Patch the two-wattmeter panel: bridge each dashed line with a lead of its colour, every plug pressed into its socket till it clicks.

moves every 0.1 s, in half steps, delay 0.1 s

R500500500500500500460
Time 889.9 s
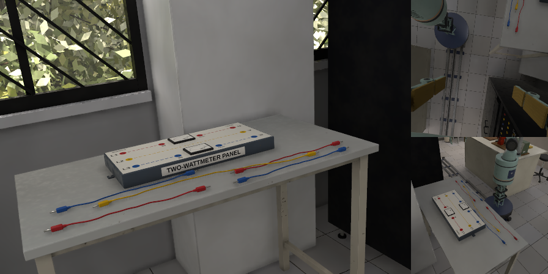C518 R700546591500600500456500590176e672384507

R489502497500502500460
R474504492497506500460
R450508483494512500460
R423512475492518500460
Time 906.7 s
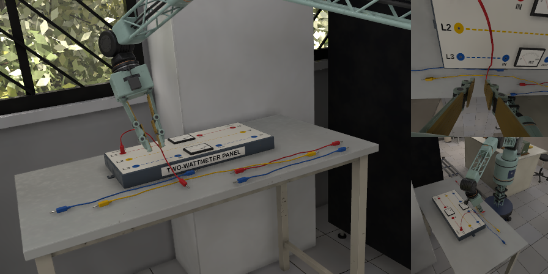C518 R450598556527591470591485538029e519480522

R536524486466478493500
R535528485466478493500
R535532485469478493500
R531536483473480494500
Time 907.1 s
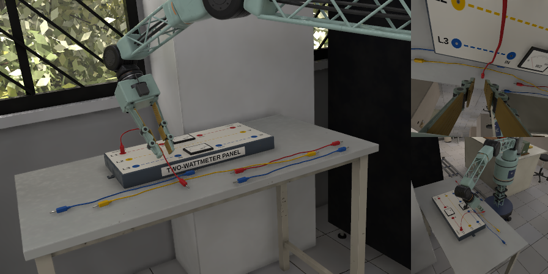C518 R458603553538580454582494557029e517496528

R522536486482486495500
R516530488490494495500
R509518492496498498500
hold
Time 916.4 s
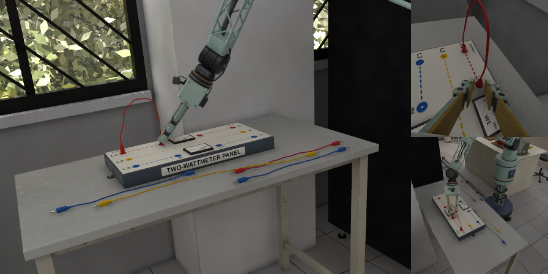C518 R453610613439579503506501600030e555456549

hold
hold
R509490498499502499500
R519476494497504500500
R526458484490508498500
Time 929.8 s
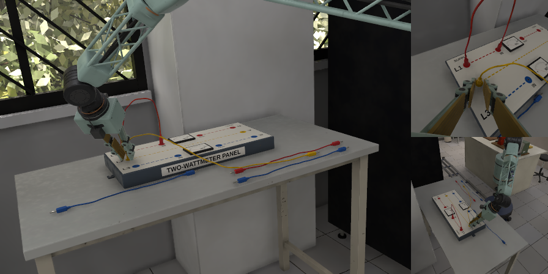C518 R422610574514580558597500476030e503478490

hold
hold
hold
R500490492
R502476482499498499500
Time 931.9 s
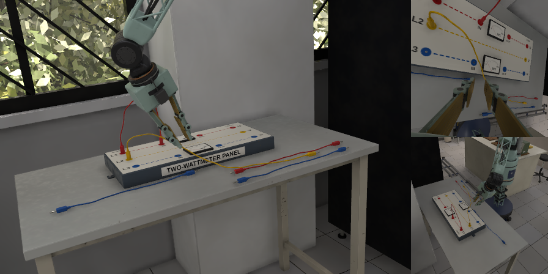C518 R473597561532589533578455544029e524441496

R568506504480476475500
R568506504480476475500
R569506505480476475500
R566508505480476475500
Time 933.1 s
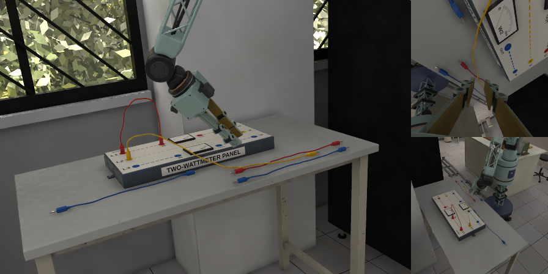C518 R516601564559577524515460591030e529444507

R565514509483476475500
R566514511481476476500
R567516512481476476500
R569516511481476476500
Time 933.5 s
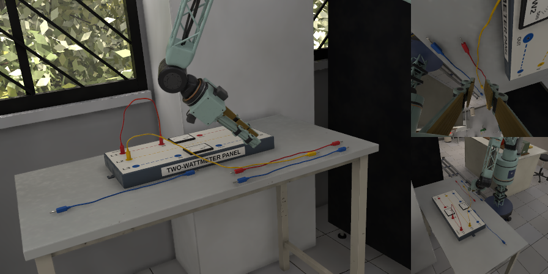C518 R530604566567570525492473596029e529447511

R569518511483476475500
R572522514483476475500
R569526514484478479500
R562528515487480482500
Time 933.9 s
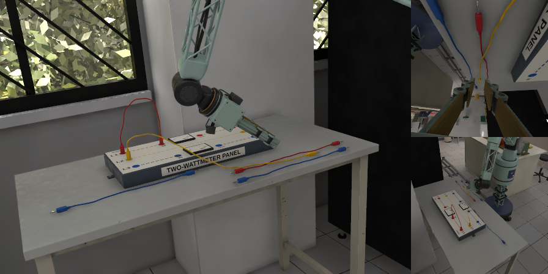C518 R545608569574561529472489595030e528451515

R546526512491486487500
R529522509496492493500
R514512504
R503504500500500500500
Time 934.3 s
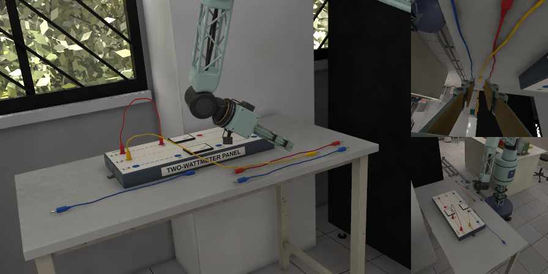C518 R556613572576556532461500592030e528457519

hold
hold
R510500505
R521500511501502499500
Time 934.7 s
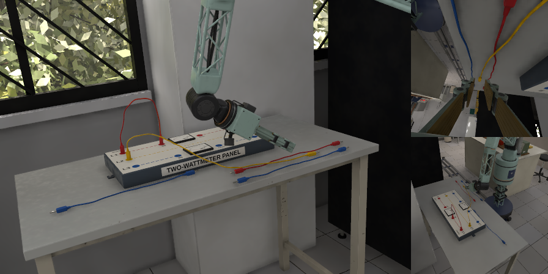C518 R556614572576556532461500592030e528457519

R536504519502504496500
R547508522502504496500
R561518529502504496500
R568524530
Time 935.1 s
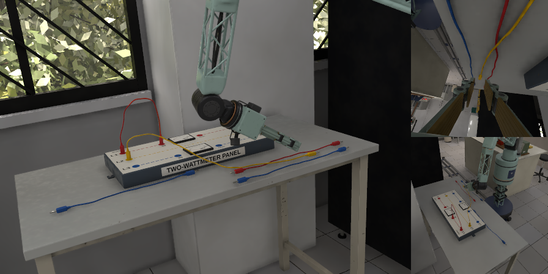C518 R563615575578554531463500593030e530458524

R558532526501502499500
R543532518
R525528510
R514522506
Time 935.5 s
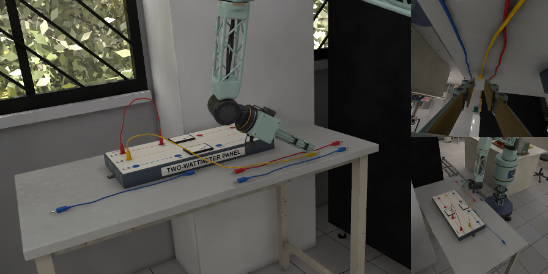C518 R575621581579553530465500594029e535463533

R504510502
R501504501
hold
R500500500500500500470
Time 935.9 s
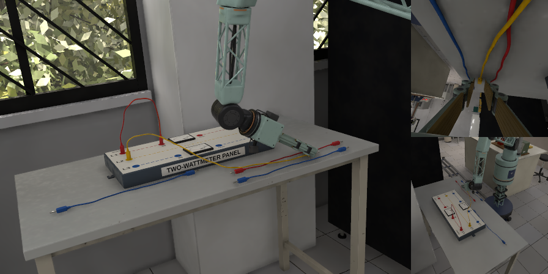C518 R577624581579553530465500594030e535466535

hold
hold
hold
hold
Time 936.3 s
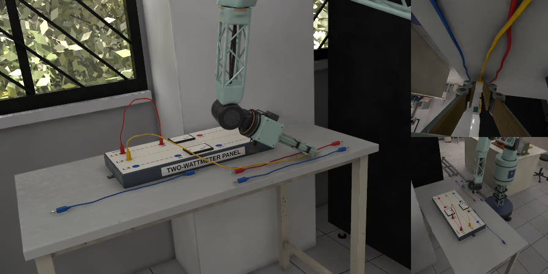C518 R577624581579553530465500594014e535466535

hold
hold
hold
R499486501499500501500
R496472504498500504500
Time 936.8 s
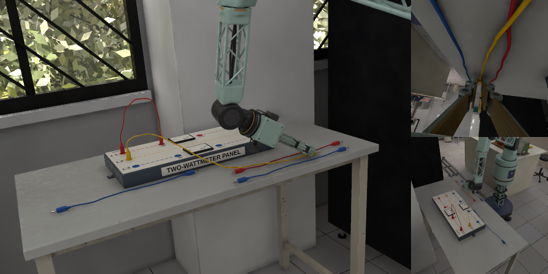C518 R577624581579553530465500594011e535466535

R489456512495500515500
R483448520492502524500
R477446529488502532500
R473454533487502536500
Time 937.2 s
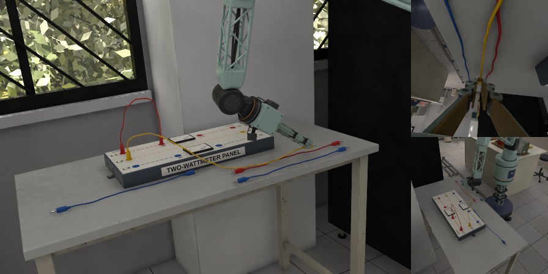C518 R575616584574561529465499594011e541453533

R474464534485502537500
R473470535487502539500
R471472537487502539500
R470474535487502539500
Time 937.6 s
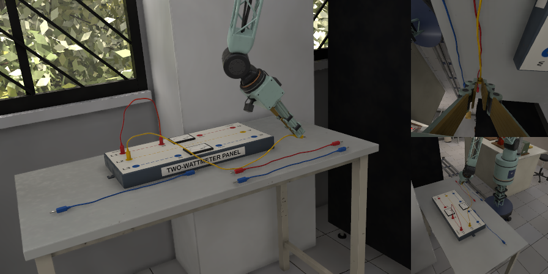C518 R569607591556580521466499594011e558435534

R470478538487502539500
R468480539488502540500
R468482539488502540500
R467484538488500540500
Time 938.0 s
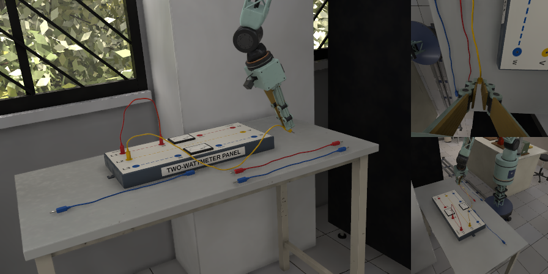C518 R562602598533593512468499595011e573425536

R465486542488500540500
R465488542487502539500
R464488543487502539500
R459492545488502540500
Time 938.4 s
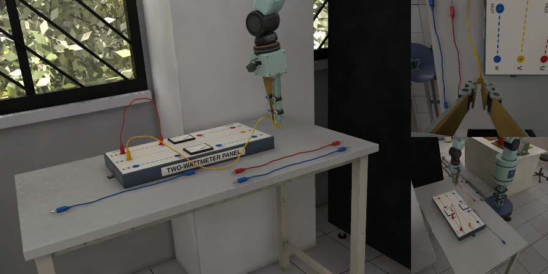C518 R556599606511599505468499595011e585421542

R456492547488502543500
R455494549488502543500
R452496551486502542500
R448500552486502542500
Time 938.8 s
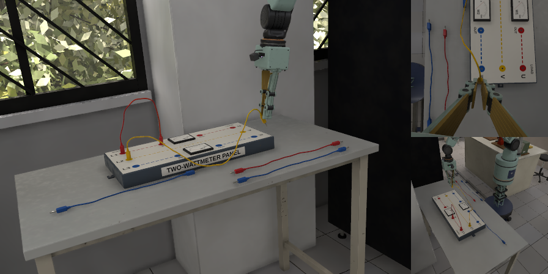C518 R546597616482598495470500595011e595425550

R446504554488504540500
R448508552489504539500
R457516542493504531500
R469522528496502522500
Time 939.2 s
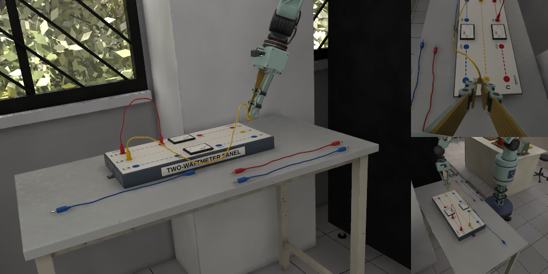C518 R537597626461591487471501596011e600437562

R482522513499502514500
R494520505
R499514499
hold
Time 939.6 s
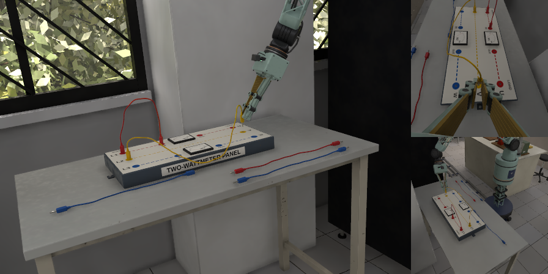C518 R531601632449585485472500596011e602444568

hold
hold
hold
R500510500497500500500
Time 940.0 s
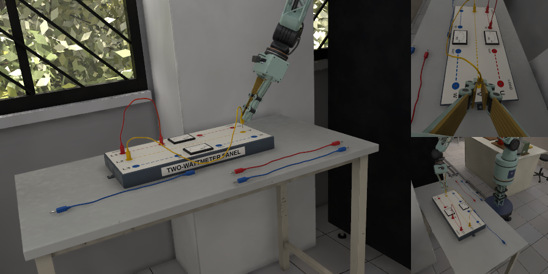C518 R531602631449585485472500596011e602444568

R500516500
R500520500
R501514499
R500512500
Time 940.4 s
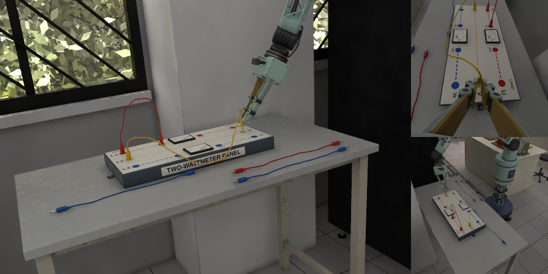C518 R531604631449585484472502596011e601447569

R500512500
R500516500
R501520499
R501516499
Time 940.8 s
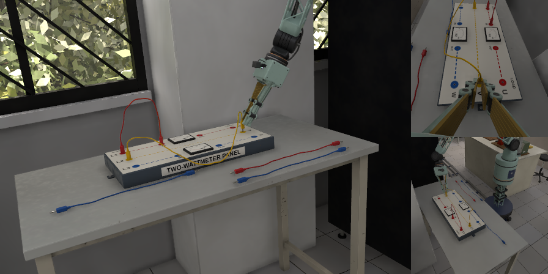C518 R531607632449584484472501596011e601448570

hold
hold
R499514499499500496500
R499524499500500494500
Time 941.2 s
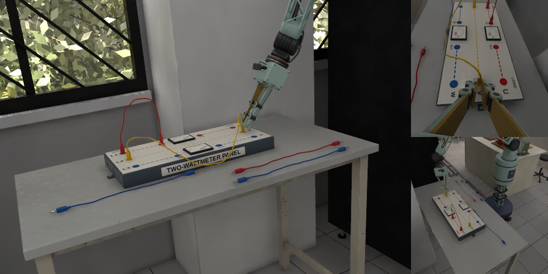C518 R531609631448584485473501596011e601449571

R499530499
R499528499502500496500
R499528499
hold
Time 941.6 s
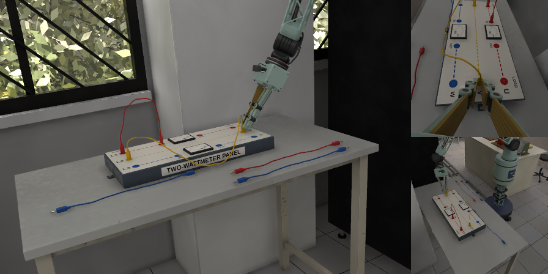C518 R531610631449584485472501596011e600451571

R499520499499500496500
R499510499
R501504499500500497500
R501500499500500500500
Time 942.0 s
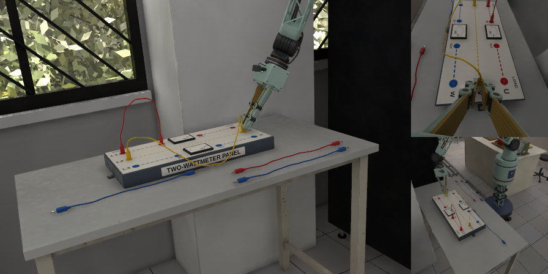C518 R531610632449584484472501596011e600451571

hold
R500498500
hold
hold
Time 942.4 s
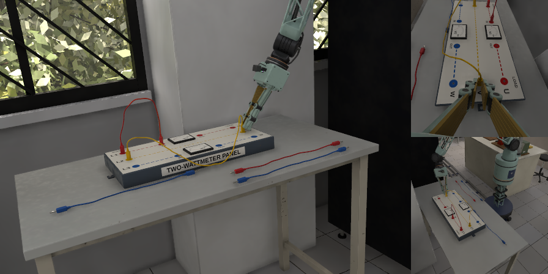C518 R531610632449584484472501596011e601451571

R501498499500500500518
hold
hold
hold
